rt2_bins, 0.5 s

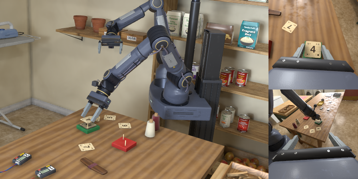R 431 -24 287, 6 89 -46, 99 -9 -5, 110. L 527 401 63, 48 45 -76, 68 -73 0, 60. Camera 469 1885 738, -10 -94 -33, -99 8 7

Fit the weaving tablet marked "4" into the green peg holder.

0 128 128 128 128 128 128 0 129 128 119 128 128 128 123
